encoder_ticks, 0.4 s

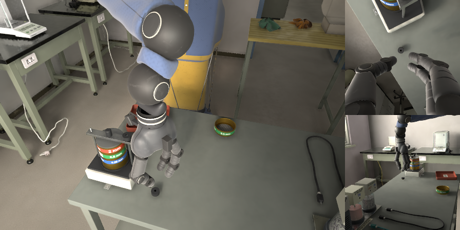R joints 108 -6 -118 51 -77 33 -3, 947 139 92, 0 1 -100, -86 51 0, 28, tips 0 -26 177, 15 25 178, -15 25 178. Torso joints 458. Base. Camera 1289 267 580, -75 -19 -63, -24 97 -1
3278,1974,705,2629,1171,2419,2018,28,0,-26,177,15,25,178,-15,25,178,458,0,0,2048

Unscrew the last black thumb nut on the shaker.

3295,1993,768,2627,1099,2391,2504,28,0,-26,176,15,25,178,-15,25,178,458,0,0,2048
